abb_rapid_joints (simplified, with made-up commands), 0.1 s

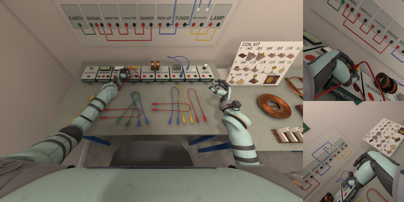R joints -15 23 5 131 16 -23 111, 432 -297 198, 77 64 -1, 64 -77 0, 11, tips 14 23 91, 14 57 91, 5 36 62. L joints 27 25 -25 74 44 -1 75, 627 145 85, 50 -86 -11, -86 -50 0, 0, tips 14 -30 89, 16 -46 91, 5 -38 53. Torso joints 286. Base. Head 0 55. Camera 105 0 577, 50 0 -86, 0 -100 0
T_ROB_R: MoveAbsJ [-15.4,23.4,4.9,130.6,16.1,-23.5,110.7], v10, fine, tool0;
T_ROB_R: g_MoveTo 11.1;
T_ROB_R: Set_thumb [14.4,22.9,90.6];
T_ROB_R: Set_index [14.3,56.7,91.1];
T_ROB_R: Set_middle [5.1,36.5,62.5];
T_ROB_L: MoveAbsJ [27.4,25.0,-24.7,74.3,43.6,-0.8,74.7], v10, fine, tool0;
T_ROB_L: g_MoveTo 0.0;
T_ROB_L: Set_thumb [13.6,-29.9,89.5];
T_ROB_L: Set_index [15.9,-46.3,91.4];
T_ROB_L: Set_middle [5.2,-37.5,53.2];
Set_torso [285.7];
Set_base [0.0,0.0,0.0];
Set_head [0.0,55.1];

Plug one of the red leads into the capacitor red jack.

T_ROB_R: g_MoveTo 11.4;
T_ROB_R: Set_thumb [14.6,23.0,89.9];
T_ROB_R: Set_index [14.1,56.4,91.1];
T_ROB_R: Set_middle [5.1,36.6,62.7];
T_ROB_L: MoveAbsJ [27.0,24.8,-25.2,73.9,43.3,0.2,74.3], v40, fine, tool0;
T_ROB_L: Set_thumb [18.2,-50.7,76.5];
T_ROB_L: Set_index [19.8,-26.3,75.9];
T_ROB_L: Set_middle [5.2,-37.6,53.2];
Set_base [0.1,0.1,0.0];
Set_head [0.0,55.0];
